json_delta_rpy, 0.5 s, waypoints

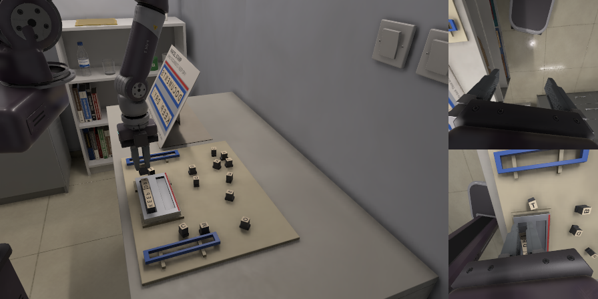R 178 -337 902, 0 1 -100, 34 -94 -1, 17. L 350 -16 1031, 0 0 -100, 0 100 0, 94. Base. Camera -559 -495 1381, 86 -8 -51, -9 -100 2

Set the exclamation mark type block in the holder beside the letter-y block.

{"right": {"position": {"x": -1.6, "y": 1.6, "z": -17.8}, "rotation": {"roll": 0.1, "pitch": 0.1, "yaw": -4.0}, "grip": 0.13}, "left": {"position": {"x": 0.2, "y": -0.5, "z": -0.1}}}
